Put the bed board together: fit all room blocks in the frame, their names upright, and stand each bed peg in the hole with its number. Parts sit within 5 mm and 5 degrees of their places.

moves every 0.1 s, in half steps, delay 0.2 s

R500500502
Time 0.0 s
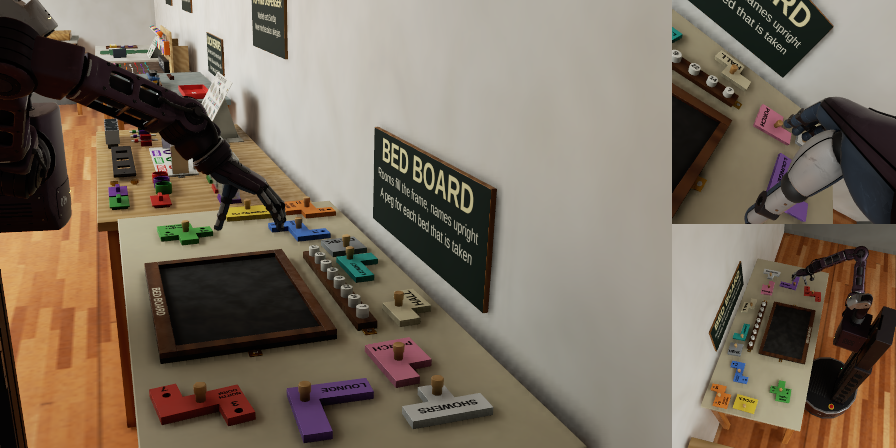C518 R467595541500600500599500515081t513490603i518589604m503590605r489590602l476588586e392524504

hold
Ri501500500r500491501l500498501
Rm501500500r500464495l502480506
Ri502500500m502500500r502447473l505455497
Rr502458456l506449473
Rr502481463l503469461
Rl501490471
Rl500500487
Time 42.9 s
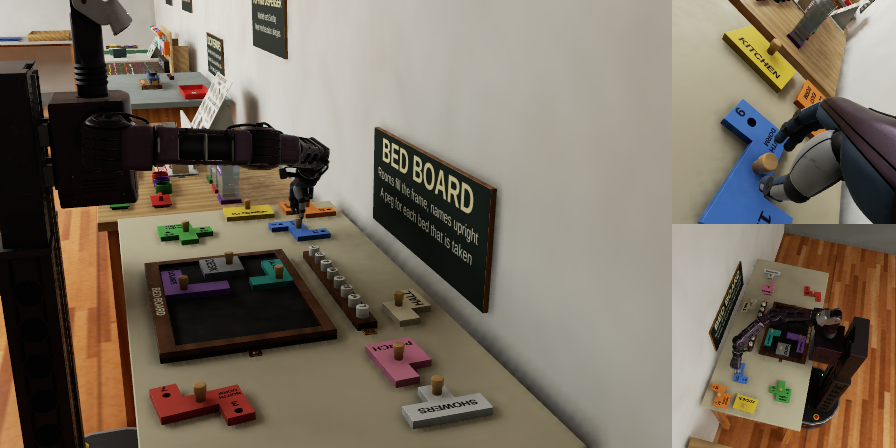C518 R479646711500600500468500595034t512516604i520562605m505562605r492534555l482533550e462587632

Rt500502500i500499500m500499500
R498500500t501507499i500496500m500496499
Rt501515497i499492499m500492498r500500498l500500498
Rt500499500i500501500m500501500r500500501l500500501
Rt499494501m500503501r500500501l500500501
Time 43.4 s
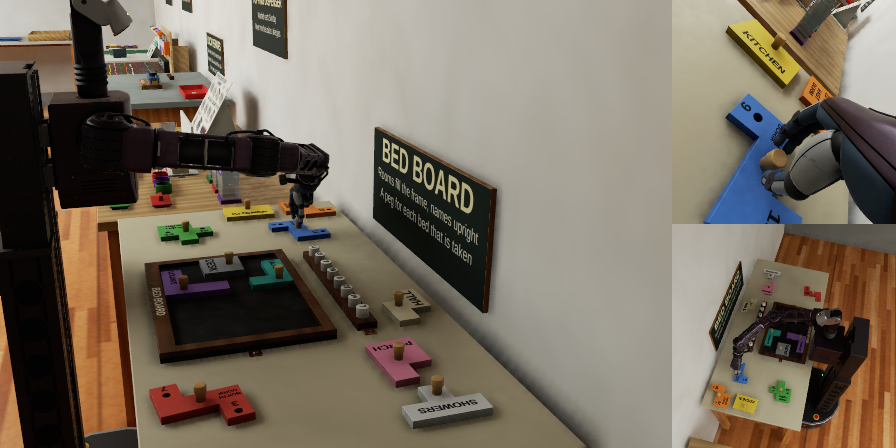C518 R479648711500600500468500595023t513522604i520558605m505558605r492534555l482533550e462588632

R498500500t499491502m500505502
Rt500496501m500502501
Rt500499500
hold
hold
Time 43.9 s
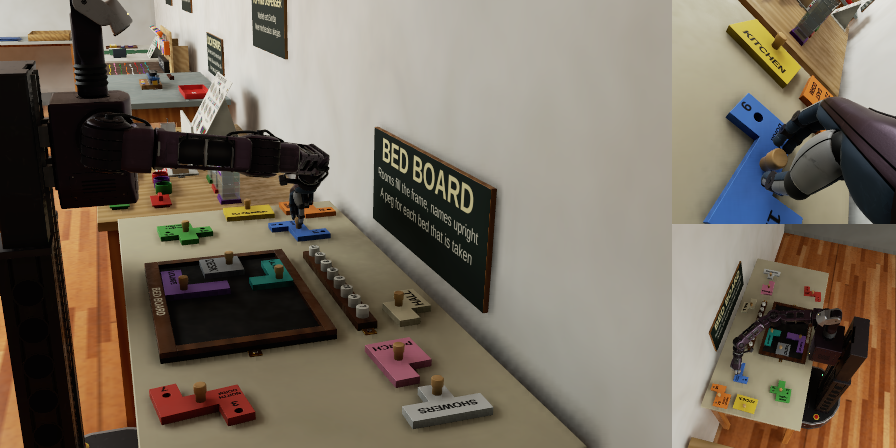C518 R479648711500600500468500595028t513519604i520560605m505560606r492534556l482533550e462588632

Rt500509501i499496501m498495501
Rt501513500i499492499m498491497
Rt502514498i499491498m499491496
Rt502515496i499490497m500491496
Rt503520494i499491497m500491496
Rt502520494i499491497m500491496
Rt501520493
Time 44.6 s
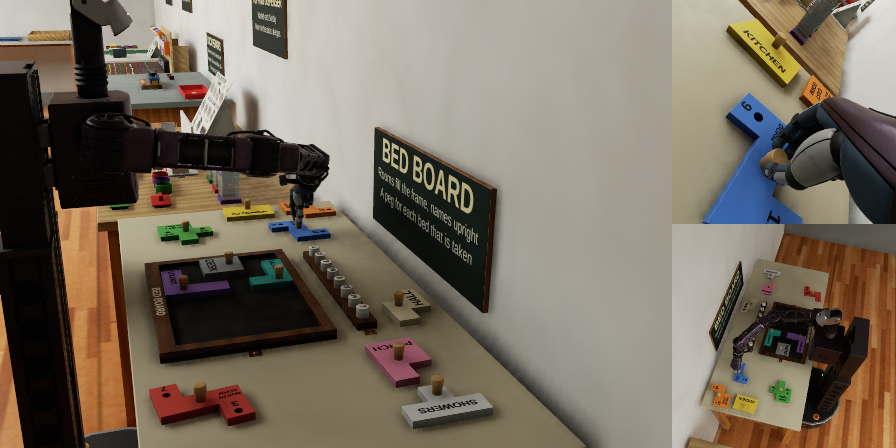C518 R479648711500600500468500595012t514528605i519553605m503553604r492534556l482533550e462588632

Rt500520493
hold
hold
R498480500
R498458500e507486487
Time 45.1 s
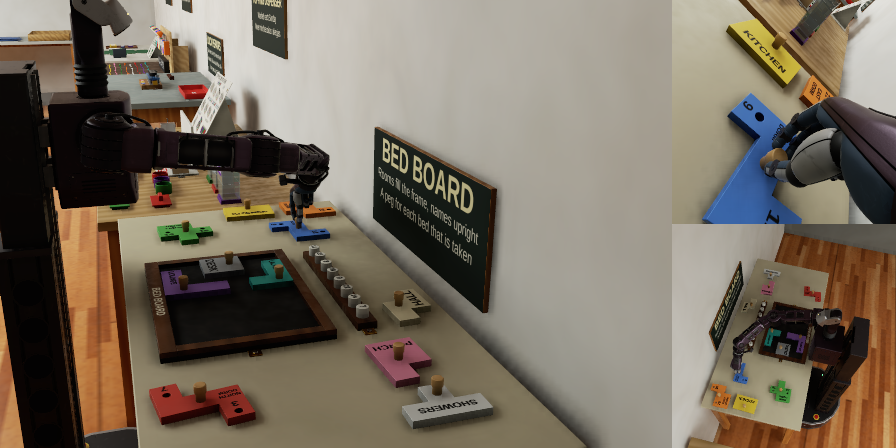C518 R479648711500600499468500595011t513530605i519554605m502553604r492534556l482533550e462588632

R498438498
R498428491
R498438471
R500458443
R501480410
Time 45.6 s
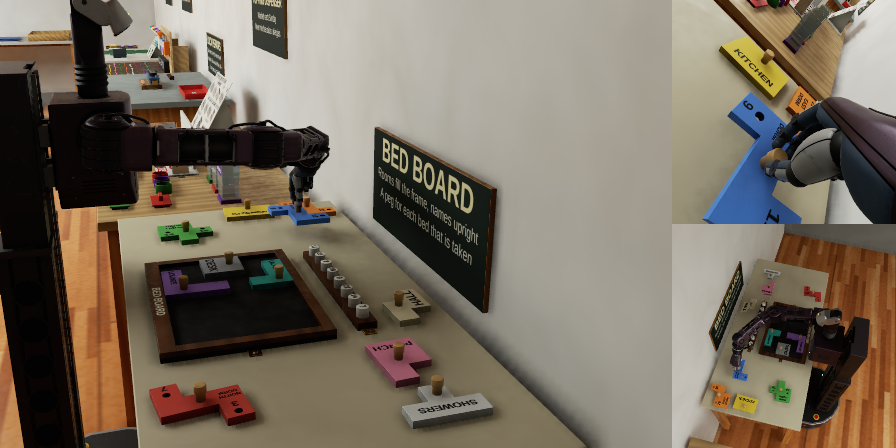C518 R479634709500600500468500595011t513530605i519554605m502553604r492534556l482533550e465580626

R503492386e524480380
R501498373e515486374
R500498371e505490374
R500500371e493496374
R502500371e484496380
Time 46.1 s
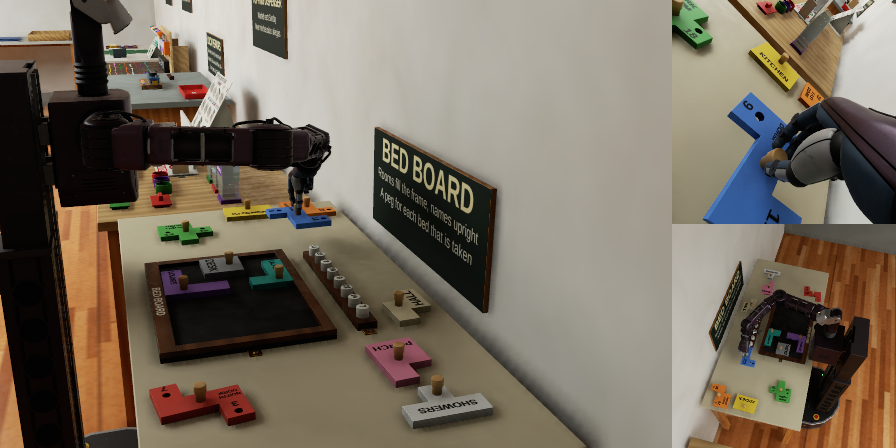C518 R480631680500600500468500595011t513530605i519554605m502553604r492534556l482533550e470576596

R502500371
R502500371
R501500373
R501502373e451500399
R502500371e443500405
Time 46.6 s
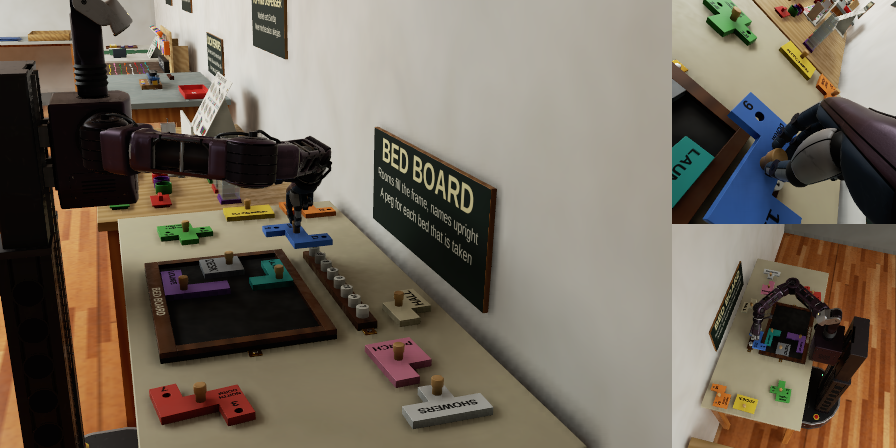C518 R480631646500600500468500595011t513530605i519554605m502553604r492534556l482533550e463577566

R502500371e439500413
R502500371e437500423
R503500374e439500433
R504500380e445496445
R503500394
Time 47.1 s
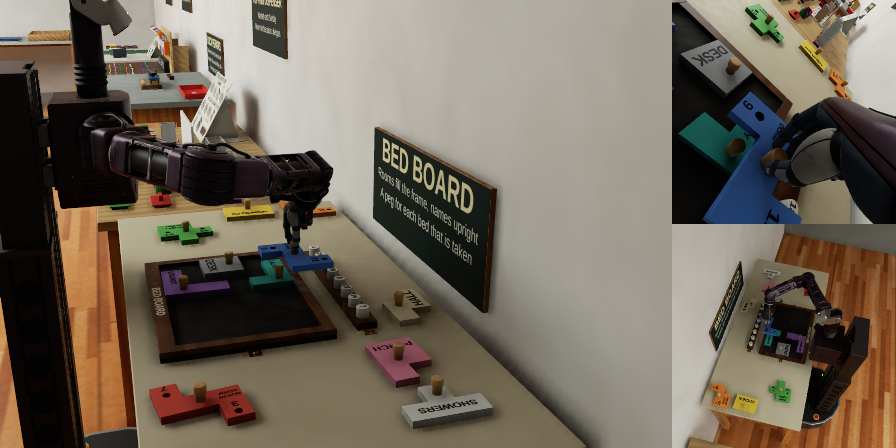C518 R481631612500600500468500595011t513530605i519554605m502553604r492534556l482533550e447576544

R501498420
R500500447
R500500473
hold
hold
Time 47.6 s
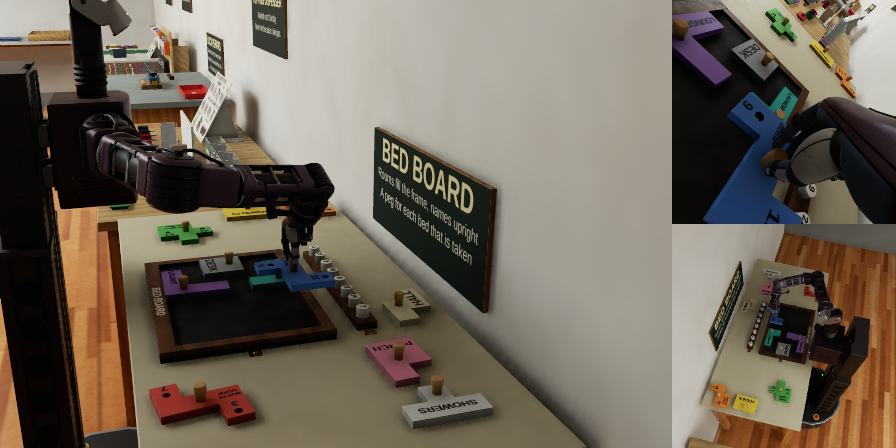C518 R482631593500600500468500595011t513530605i519554605m502553604r492534556l482533550e438576536

hold
hold
hold
R499498504
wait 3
B498502500
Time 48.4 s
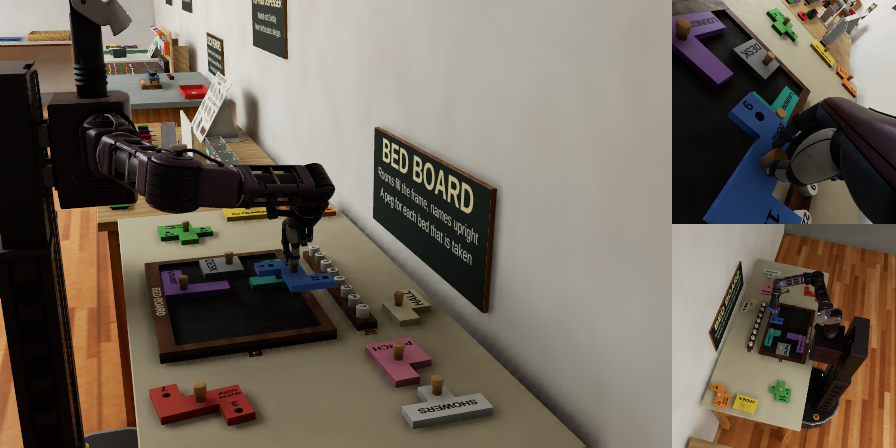C518 R482631593500600500468500595011t513530605i519554605m502553604r492534556l482533550e438576536

B492508500
B484518500
B476528500
B469535501
B463541501
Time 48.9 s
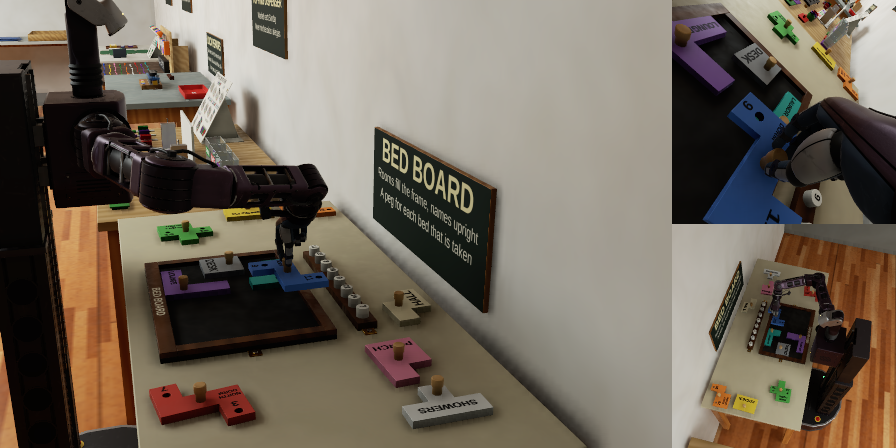C518 R472631599500600500468500595011t513530605i519554605m502553604r492534556l482533550e430576541

B460545500
B458547500
B457548501
B459546501
B463543500
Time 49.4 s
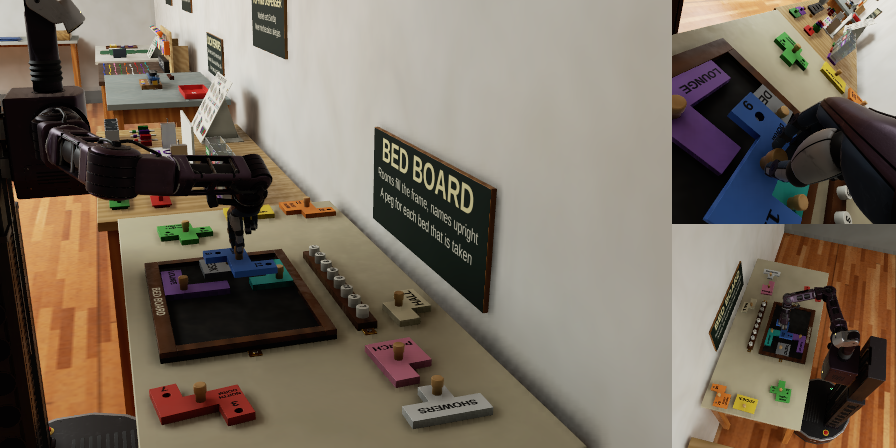C518 R446631615500600500468500595011t513530605i519554605m502553604r492534556l482533550e403576558

B468537500
B473530500
B480521501
B489512500
hold
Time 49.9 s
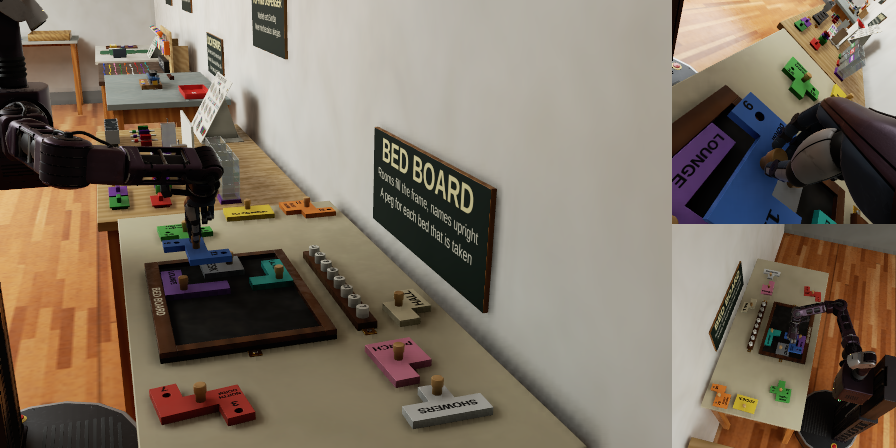C518 R423631629500600500467500595011t513530605i519554605m502553604r492534556l482533550e382576571

hold
hold
hold
hold
hold
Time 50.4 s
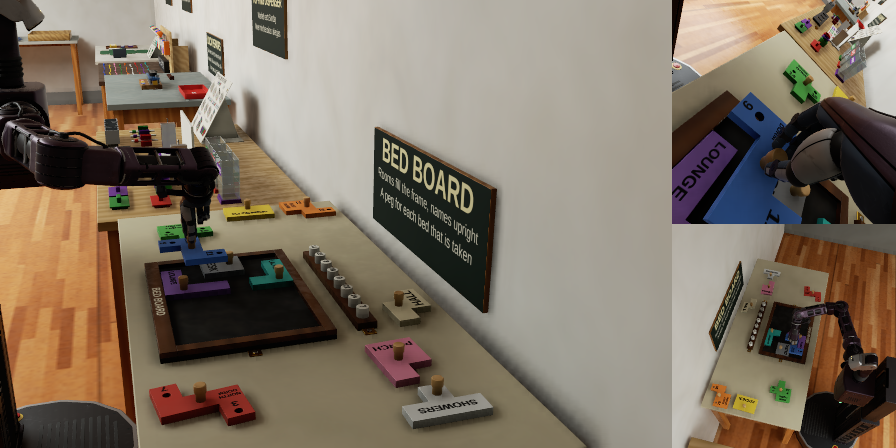C518 R424631629500600500468500595011t513530605i519554605m502553604r492534556l482533550e381576572

hold
hold
R498516502
R498532502
R498540500
R498538500
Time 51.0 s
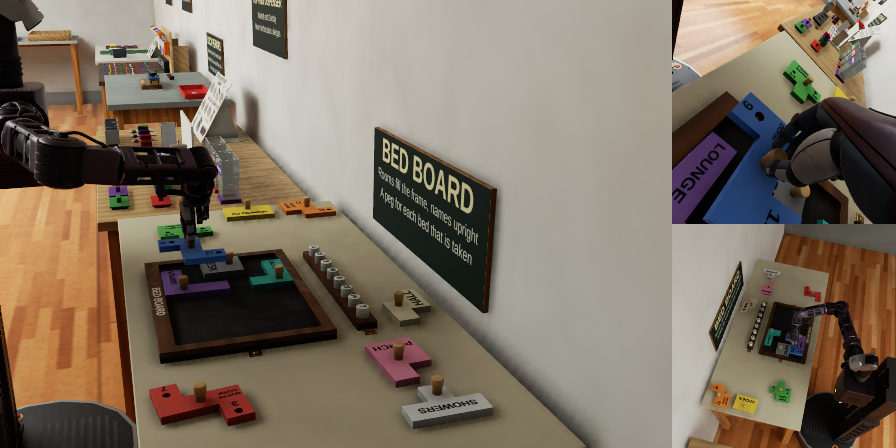C518 R424633629500600500468500595011t513530605i519554605m502553604r492534556l482533550e381577572

R498524502
hold
hold
hold
hold
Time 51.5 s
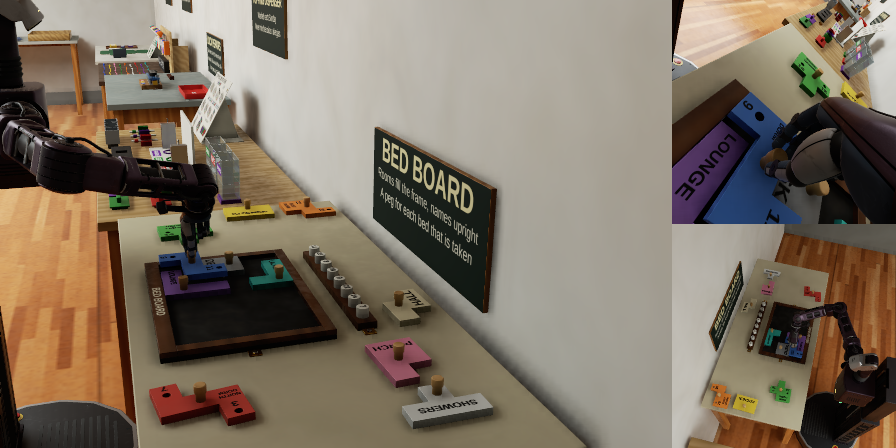C518 R424640629500600500468500595011t513530605i519554605m502553604r492534556l482533550e381579573

R498500502498502500500
R498504502
R498508502
R500508502
R500508502
R500508502
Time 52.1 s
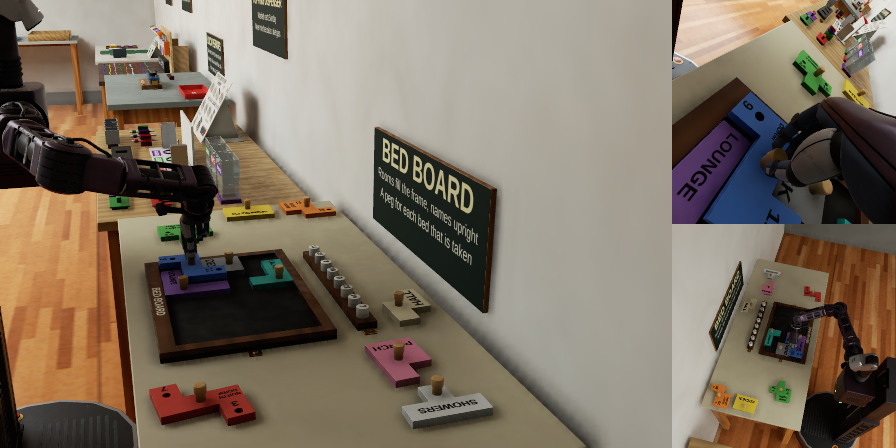C518 R424642629500600499468501595011t513530605i519554605m502553604r492534556l482533550e382579573

R498508502
R497510503
R495510503
R497508503
R498506502
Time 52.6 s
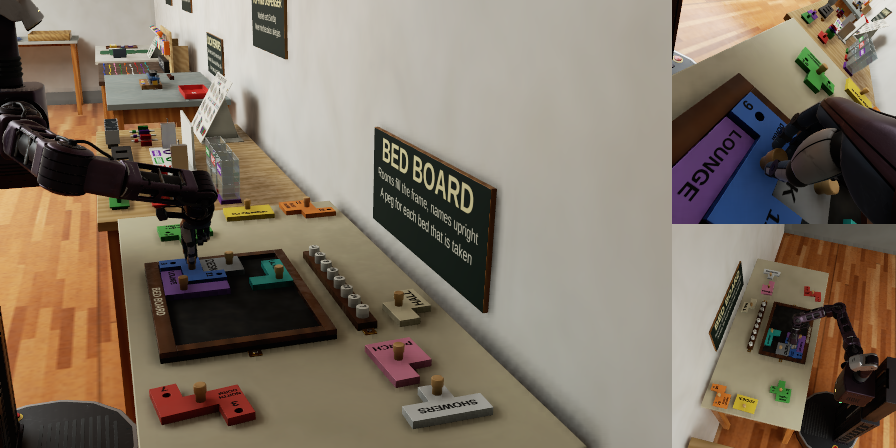C518 R423644629500600499468501595011t513530605i519554605m502553604r492534556l482533550e382580573

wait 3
Rt500510497i499495499m501495498
Rt501500500i500499500m500499500
Rt500498500i500502500m500502500
Rt500496500i500504500m499504500
Rt499486499i500511500m500512500
Rt499481499i500516500m501517501
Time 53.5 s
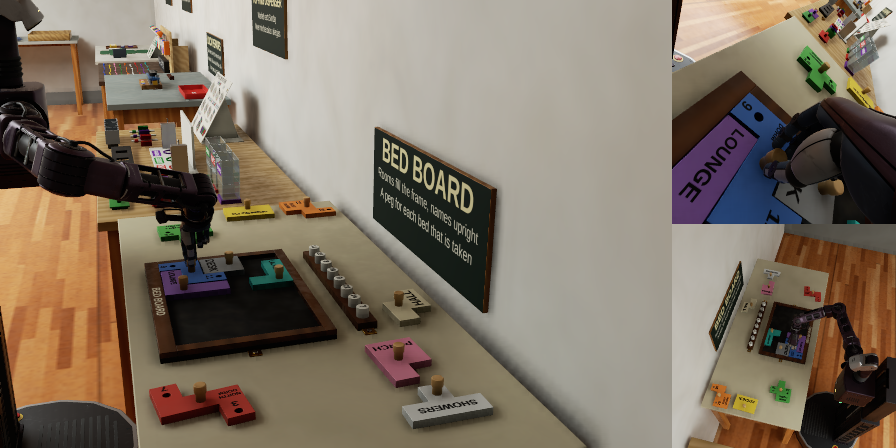C518 R423645629500600499468501595017t514527606i519556605m502555604r492534556l482533550e382580573

Rt499486499i501509500m502510501
Rt500494499i501502500m502503500
Rm502498500
Rm501499500
R500490502
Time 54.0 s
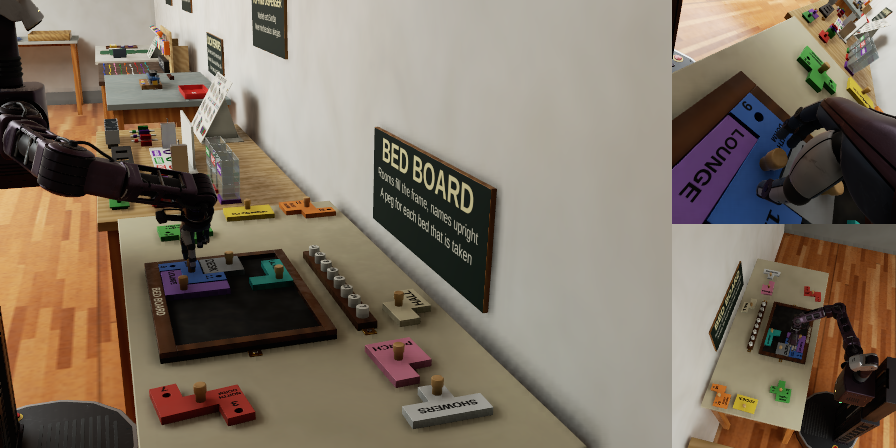C518 R423645629500600499468501595045t513511604i520568605m504568605r492534556l482533550e382580573

R500474502
R498462510
R492460525502498500500
R487468550502494500500
R480480580500488500500e533492526
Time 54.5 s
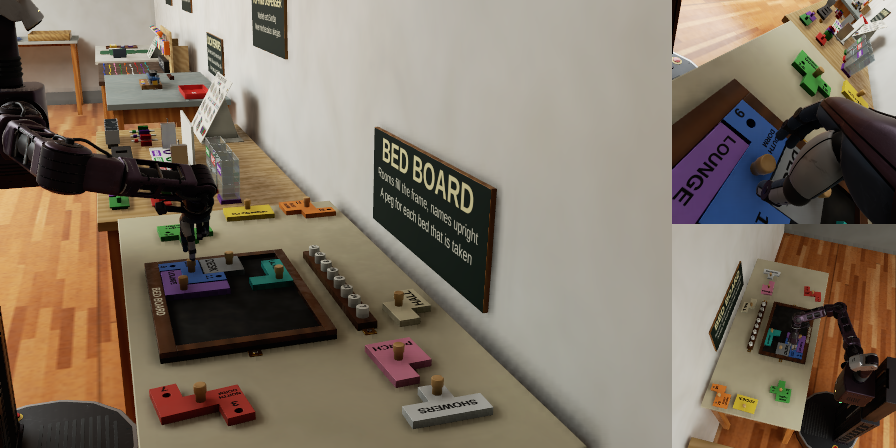C518 R423639631500600499468500595045t513511604i520568605m505568605r492534556l482533550e382579573

R476492601500486500500
R473498611500486500500
R473500615500486500500
R470498616500484500500e558502570
R470498616502484500500e558498580
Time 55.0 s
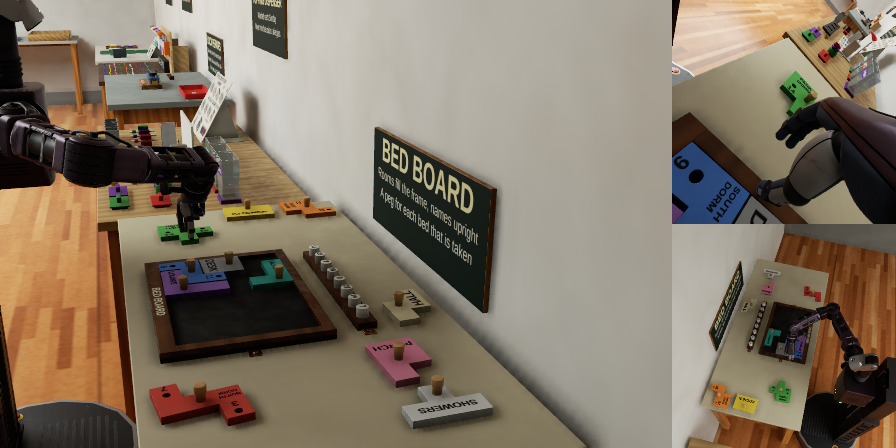C518 R417636656500600499457501590045t513511604i520568605m505568605r492534556l482533550e394578584

R470500616502484500500e553498583
R470500616502486500500
R470498616500486500500
R472500608500486498500
R474506601500486498500e526504594
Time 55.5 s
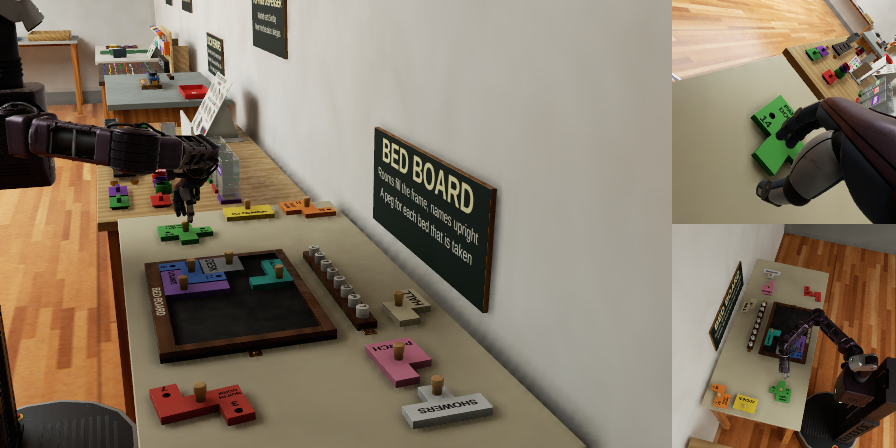C518 R410636687499600499445500583045t513511604i520568605m505568605r492534556l482533550e407579608

R480512580502490500500e516508575
R487518548502494500500
R493518523
R496510507
hold
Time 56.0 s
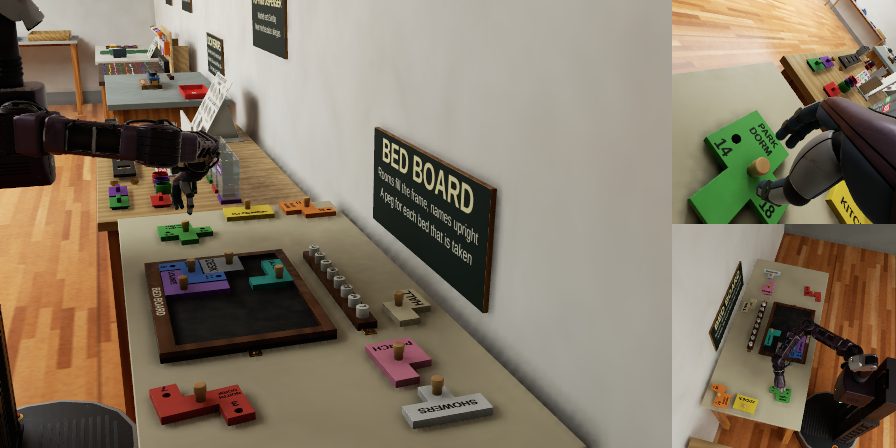C518 R405640704499600499438500578045t513511604i520568605m505568605r492534556l482533550e411581625

hold
hold
R498514502t500505500i500495500m500495500
R498530500
R498538500t500505500i500495500m500495500
R500534500t500504500i500495500m501495500
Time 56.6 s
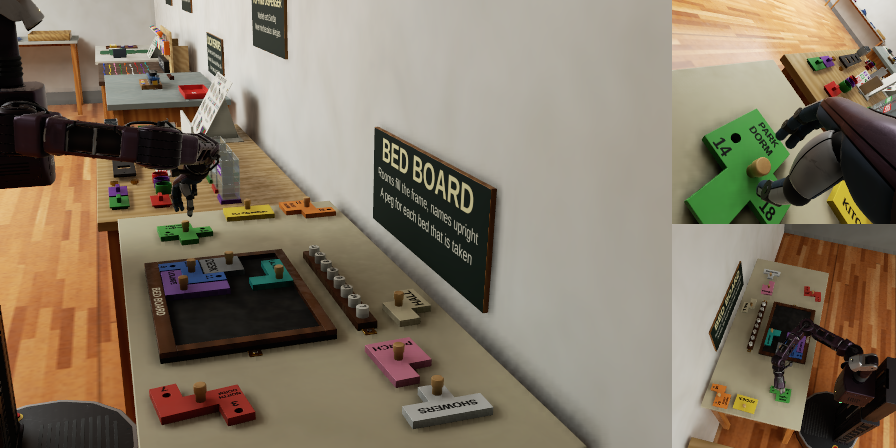C518 R405642705499600500438500578040t513513604i520565605m505565605r492534556l482533550e411583625

R498520502t500504500
R498506502t499500500i500499500m501500500
Rt500507499i499497499m500497499r500500499l500500499
Rt500502500i500499500m499500500r500501500l500499500
Rt500505500i498496500m498495500r500501500l500499500
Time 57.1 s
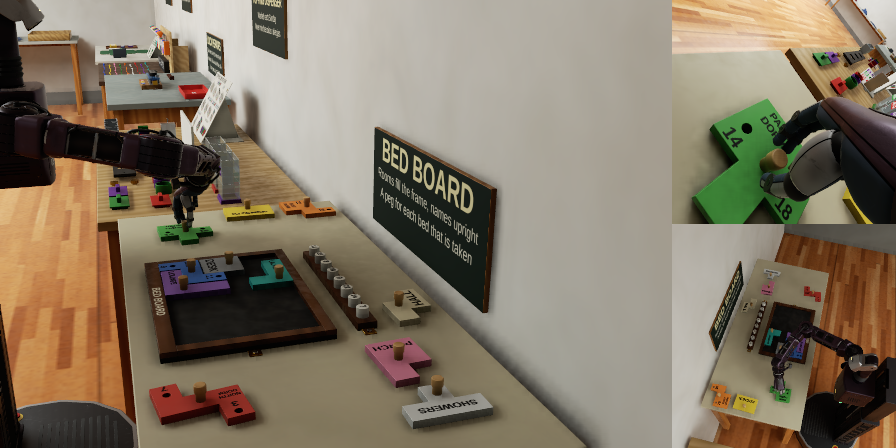C518 R405648704499600500438500578030t513517604i520560605m506560605r492534556l482533550e411586626

Rt501510501i499492499m498493499r499500500l501500500
Rt501512499i499491498m499491497r500499500l500501500
Rt502514498i499491497m500491496
Rt502518496i499491497m500491496
Rt501519494i499491497m500491496
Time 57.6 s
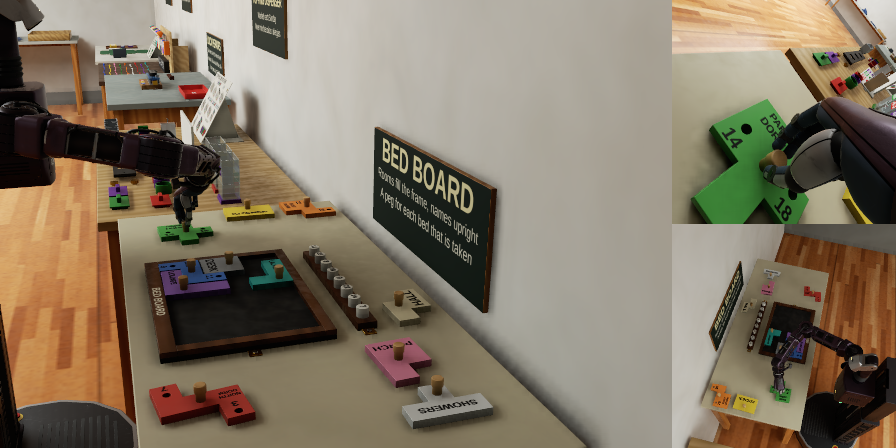C518 R406648704500600500438500578014t513527605i519553604m504553604r492534555l482533550e411586626

Rt500520494
Rt500521493
Rt500520493i499490496
hold
hold
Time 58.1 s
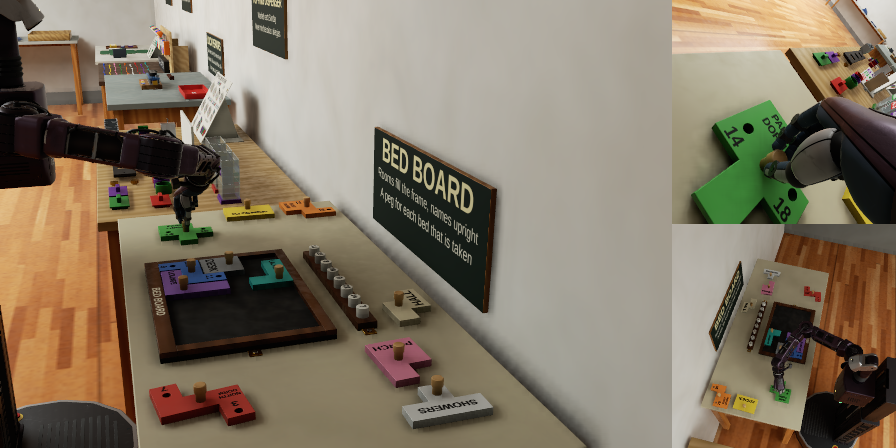C518 R406648704500600500438500578011t513529606i518552604m503552603r492533555l482533550e411586626

R498482502
R498460502
R498438500e504460493
R501428496e503452488
R511436478500508500500
R524456456500518500500
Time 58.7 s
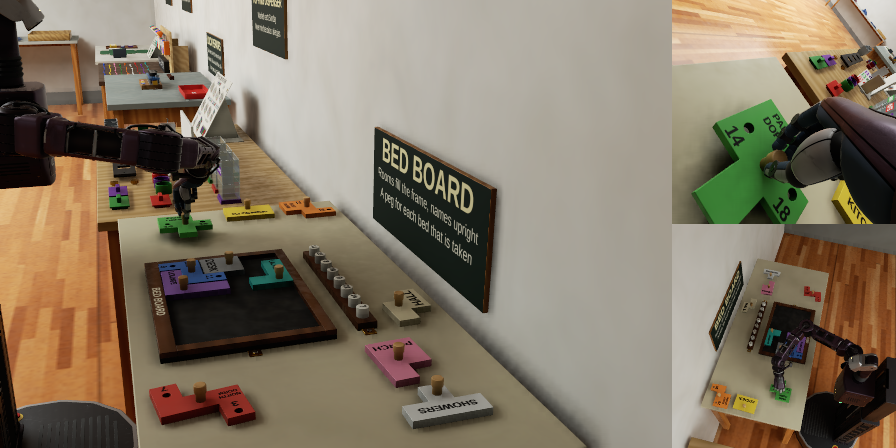C518 R406639704500600500438500579011t513529606i518552604m503552603r492533555l482533550e411579624

R541478427500530500500
R553492407500540500500
R558498394500546500500e463492398
R559498392498546500500e456490404
R560498395498544500500e453494416
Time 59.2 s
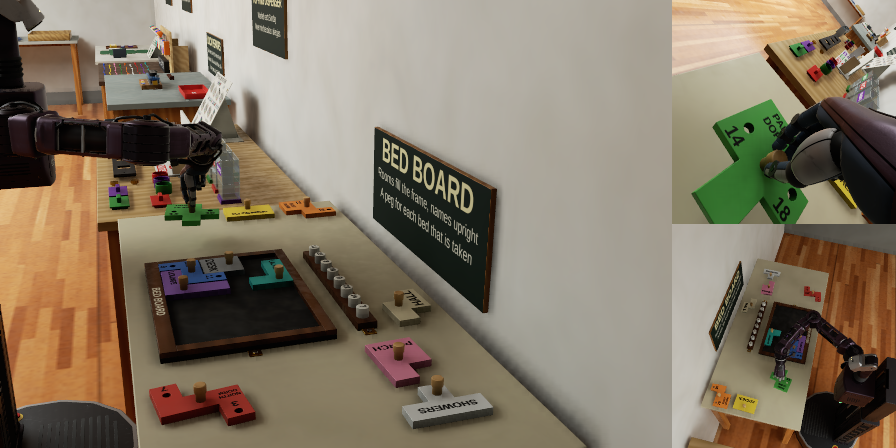C518 R417631684500600500463500593011t513529606i518552604m503552604r492533555l482533550e405575603

R561498393498544500500e451498424
R561498393500544500500e452500432
R563498393500546500500e454500441
R563500393500546500500e455502451
R561500393498546500500e460502458
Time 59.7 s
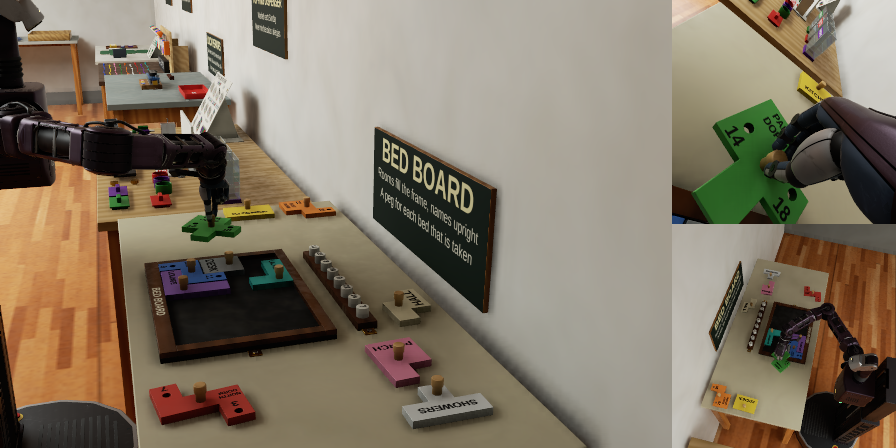C518 R432631658499600500500500600011t513529606i518552604m503552603r492533555l482533550e393575583

R561498393498546500500e467500466
R560496395498544500500e473500476
R561498393498546500500e480500481
R561498393500546500500
R562498395500544498500
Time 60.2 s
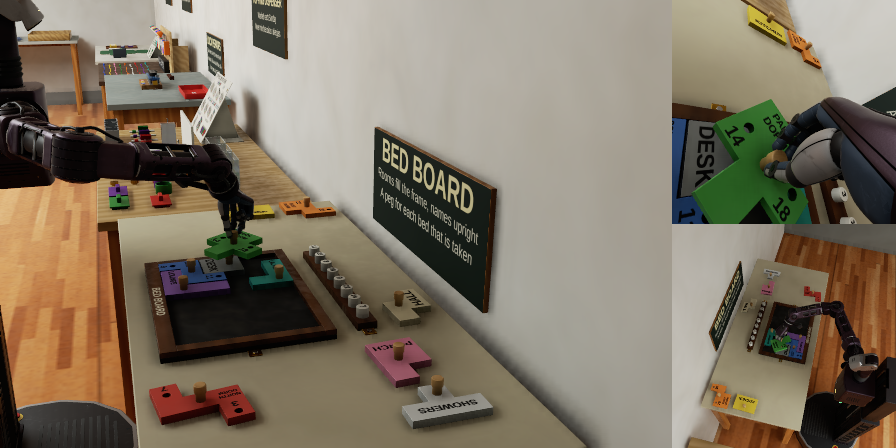C518 R449631629499600500541500591011t513529606i518552604m503552603r492533555l482533550e385575575

R560500396498544498500
R557502402498542500500
R547506418498536500500
R533520444498524500500
R518532473498512500500
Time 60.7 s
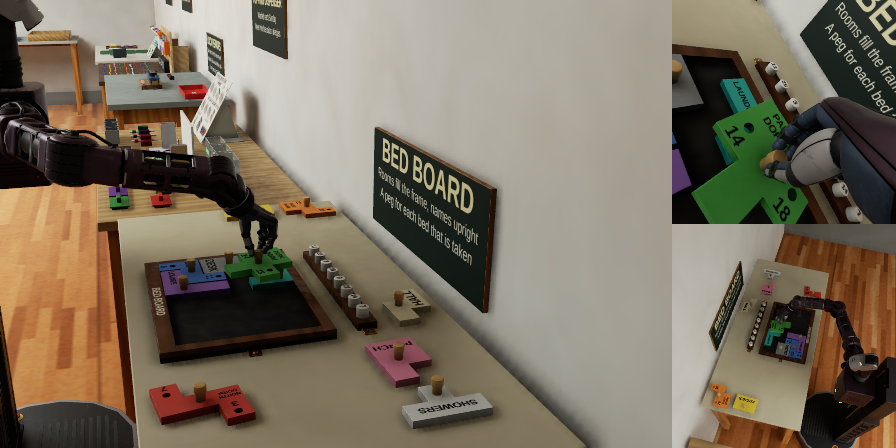C518 R465632601499600501573500568011t513529606i518552604m503552603r492533555l482533550e385577576

R506538491
R502536500498502498500
R497522503
hold
R498498502500500500500
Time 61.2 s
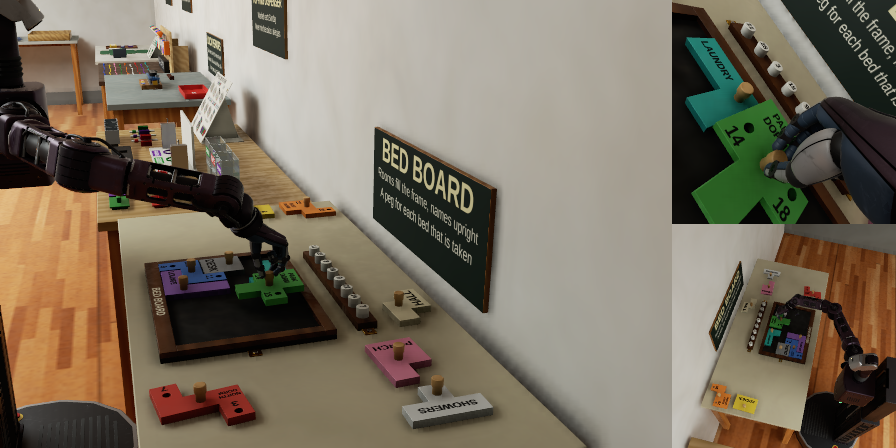C518 R469640595499600500579500561011t513529606i518552604m503552603r492533555l482533550e388580578

hold
hold
R495496503e502494498
R495494505498498500500e498488500
R492494507498498502500e500492500
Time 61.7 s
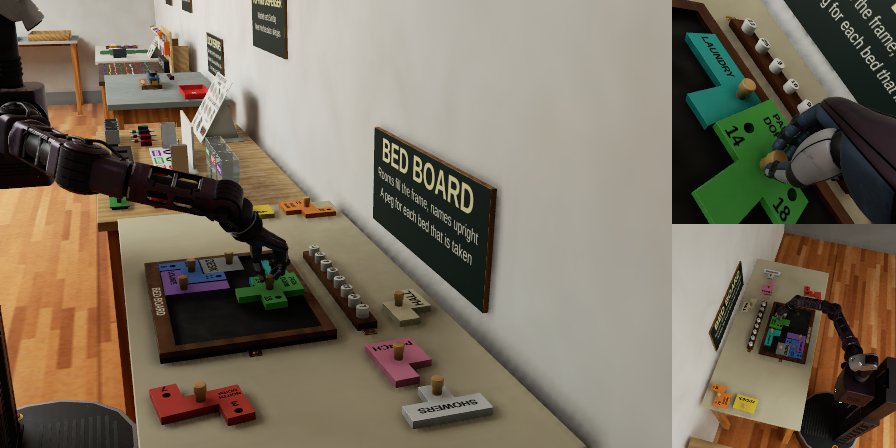C518 R469641595499600500579500561011t513529606i518552604m503552603r492533555l482533550e388580578

R492496507e496496499
R495502505
R498504502
R498506502
R498508502
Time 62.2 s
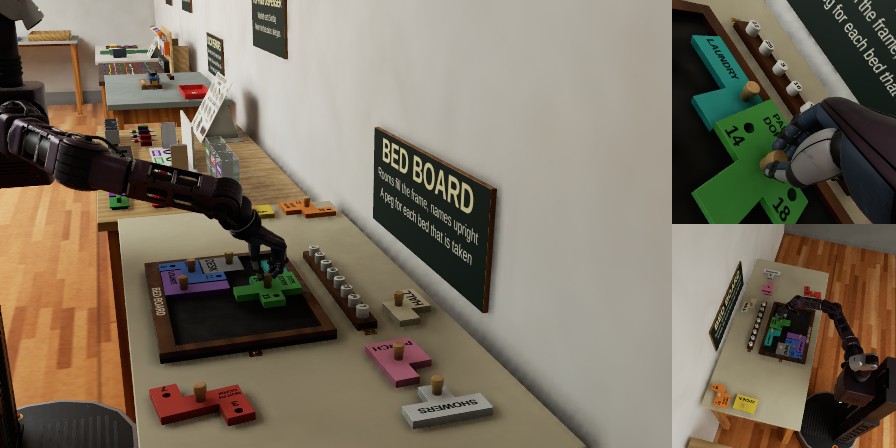C518 R468641596499600499578502562011t513529606i518552604m503552603r492533555l482533550e388579578

R498508502
R498508502
R501508506
R502508509
R502506509
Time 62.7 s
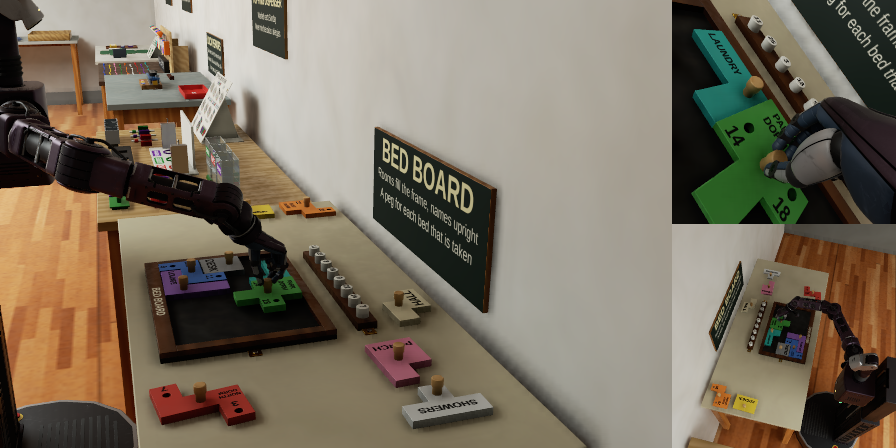C518 R468643596498600499578502562011t513529606i518552604m503552603r492533555l482533550e388580579

R499504504
R498502502
hold
hold
Rt500515495i499493497m501493497
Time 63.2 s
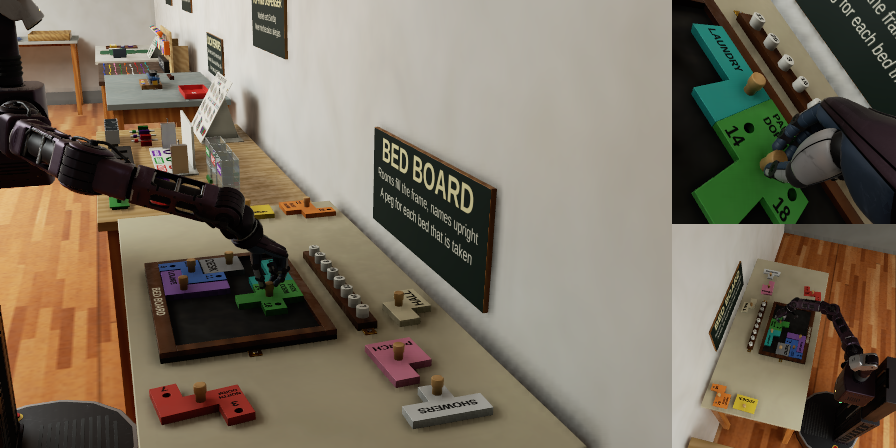C518 R468645597499600499578502562011t513529606i518552604m503552604r492533555l482533550e389581579

Rt500505499i500497499m500498499
Rt500499500i500501500m500501500
Rt500497500i500503500m500503500
Rt500495499i500505500m500505500
Rt500480498i500518501m500518501
Rt499484499i501515501m501514501
Rt499490500i501507501m502507501
Rt499498500i501499500
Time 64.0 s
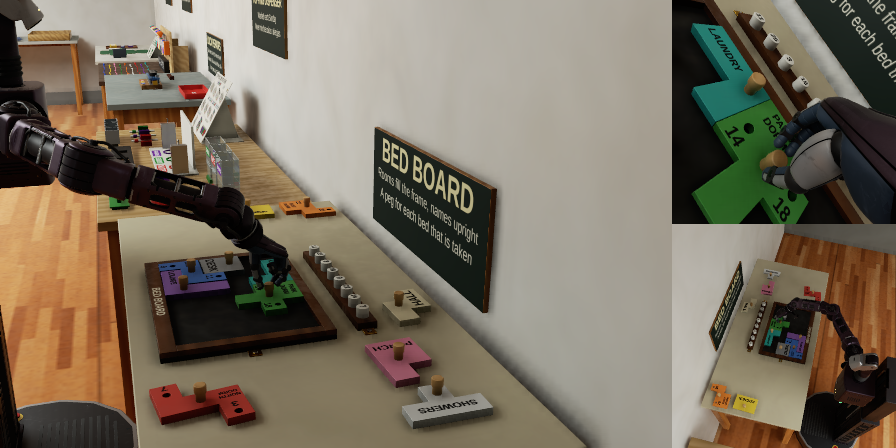C518 R468645597499600499578502562037t513516605i519565605m503565605r492533555l482533550e389581579

hold
R498496502m501499500
R498480502
R499462506500500498500
R494456527500498498500
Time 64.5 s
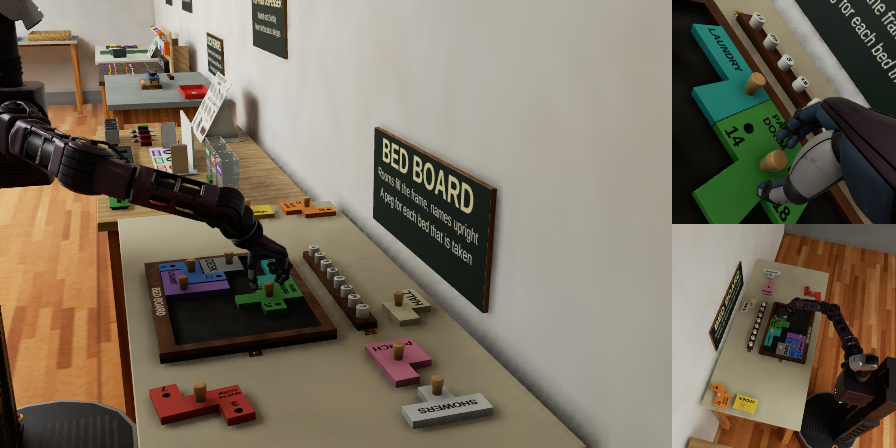C518 R468644597498600499578502562045t512510605i520567605m505568605r492533555l482533550e389581579

R488462553502496498500
R483476584502494500500
R479490612500494500500
R475496630500492500500
R473498631500492500500
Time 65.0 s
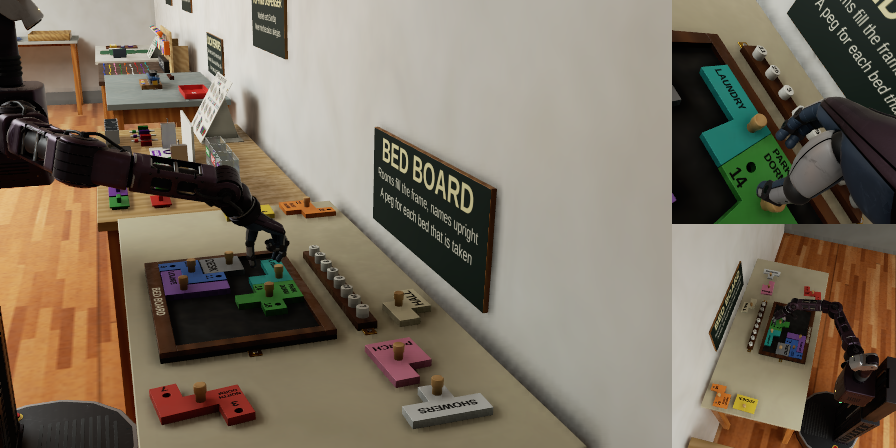C518 R466636614499600500576501565044t512510605i520567605m505567605r492533555l482533550e388577578

R475498632500492500500
R475500630502492500500
R475500630502492500500
R473498629500492500500
R473498629500492500500
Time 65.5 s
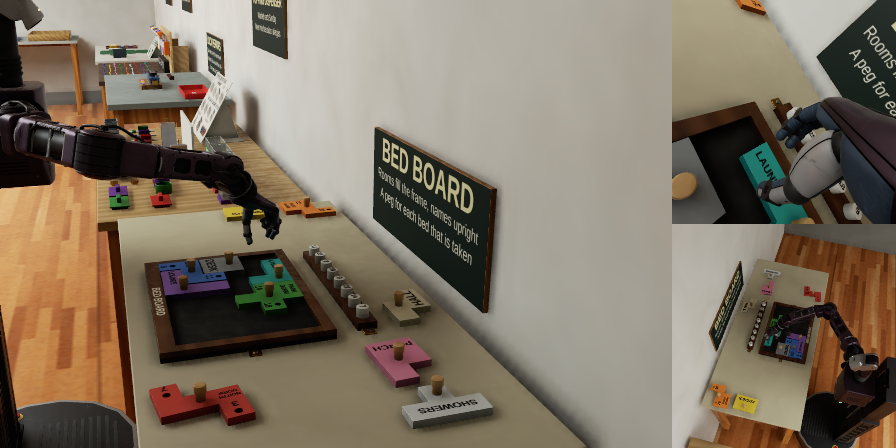C518 R459636648500600500571500570044t512510605i520567605m505567605r492533555l482533550e396576587

R475498634502490500500
R475500632502492500500
R473500631500492500500
R473498629500492500500
R475498630500492498500
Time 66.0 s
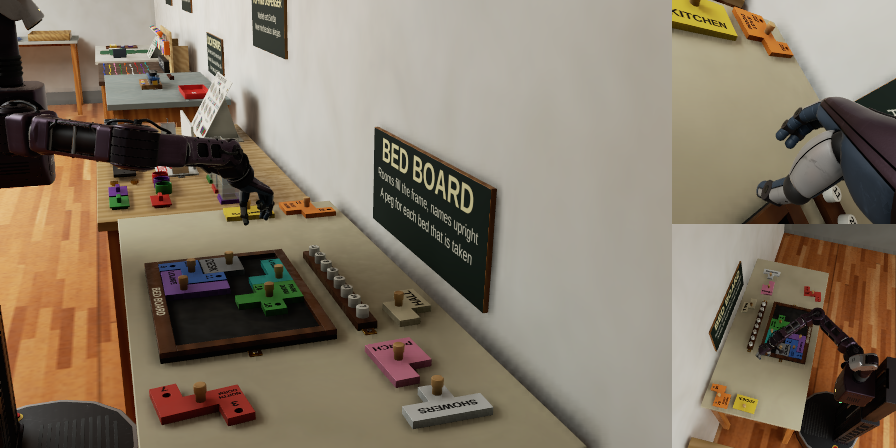C518 R453636682499600500565501576044t512510605i520567605m505567605r492533555l482533550e407577607

R475498630500492498500
R473498631500492500500
R473498631500492500500
R475498630502492498500
R476500628502490498500e486462628
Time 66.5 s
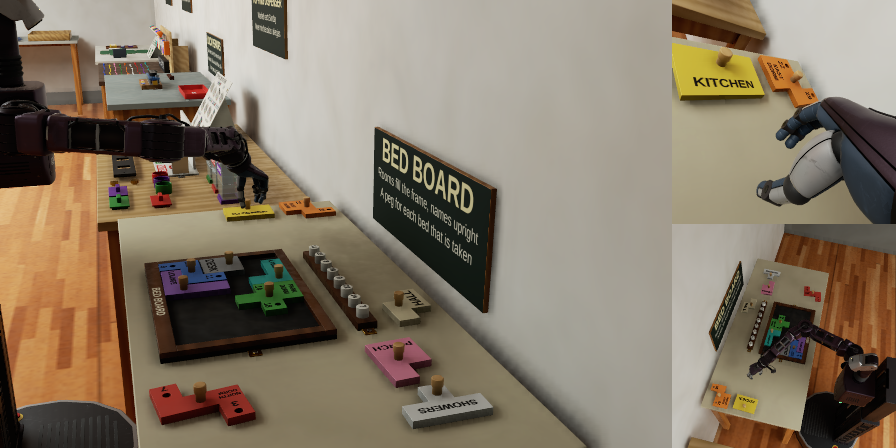C518 R447636717499600499559501580044t512510605i520567605m505567605r492533555l482533550e412580636

R474500627500490498500
R479498622500494498500
R478508610500494500500e453544612
R486516575e458548581
R490524543500498498500e468542552
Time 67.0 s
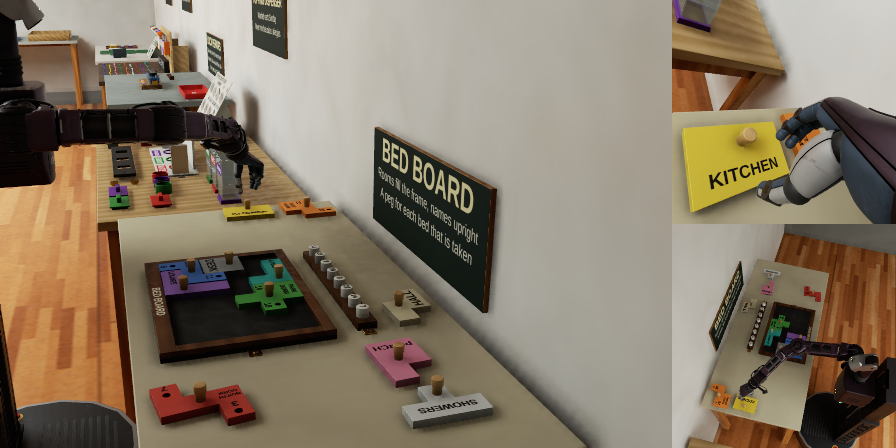C518 R441637749499600500553501585044t512510605i520567605m505567605r492533555l482533550e404580668

R497518516
hold
hold
hold
hold
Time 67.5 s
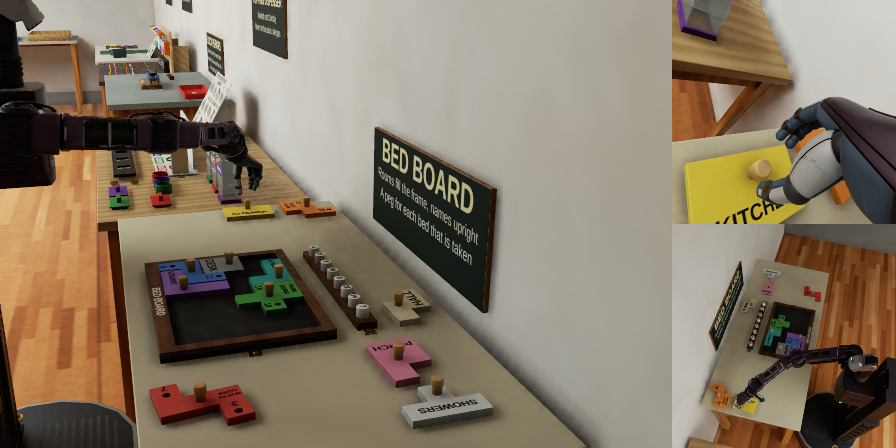C518 R440640755500600500552500585044t512510605i520567605m505567605r492533555l482533550e400585675

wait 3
R497512497t500505500i500495500m500495500
R495528495e497528493
R497534495t500505500i500495500m500495500
R498532498t500505500i500496500m500496500
R498518500t500501500i500499500m500499500
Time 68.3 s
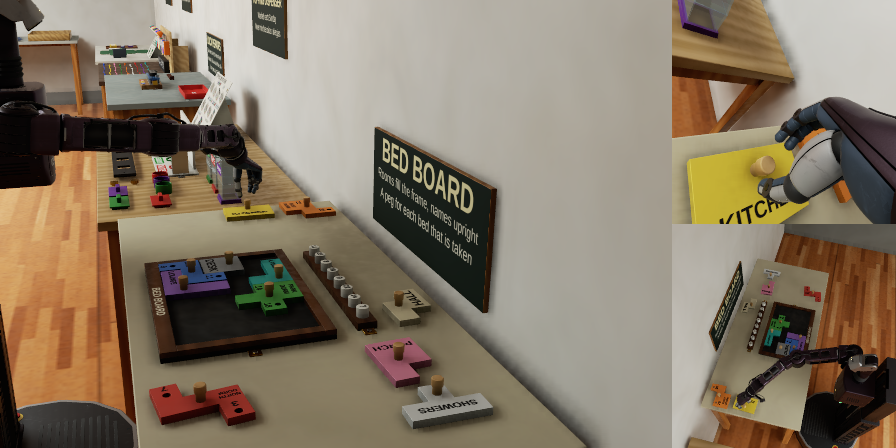C518 R439644754500600500552500585036t512514605i520563605m505563605r492533555l482533550e399589675

Rt501507499i500497500m500497500r500501499l500500499
Rt500501500i500500501m500499500r500501500l500499500
Rt501510498i500495499m500495499r500500499l500500499
Rt500505500i498495500m498494500r500500498l501500499
Rt500513499i498492499m498491497
Rt500512499i499491498m499491496
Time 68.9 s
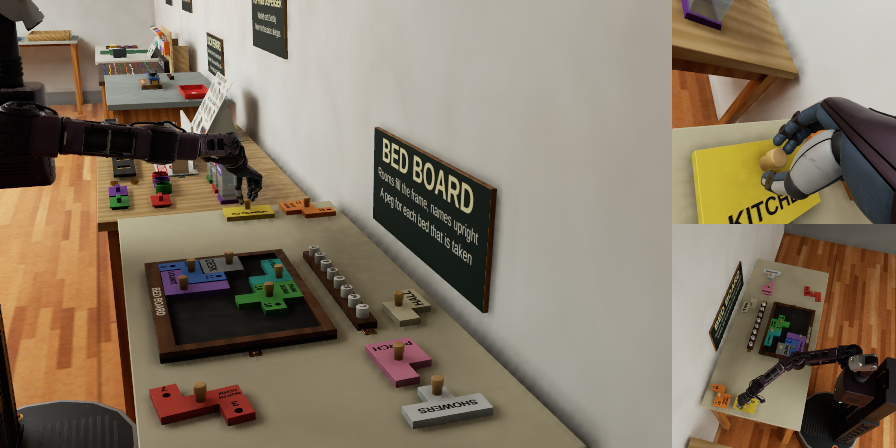C518 R439648754500600500552500585022t513523604i520558605m505557605r492534555l482533549e399591675

Rt501513498i499490497m500491496
Rt501515497m500491496
Rt501518495i499491497m500491496
Rt501520494i500491497
hold
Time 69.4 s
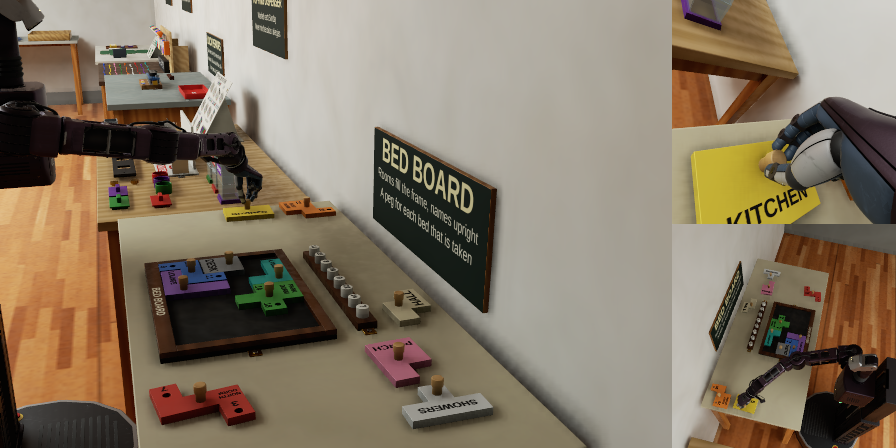C518 R439648754500600500552500585012t513528605i518553605m502552603r492534553l483533549e399591675

hold
hold
R498482502
R498460500
R498436498
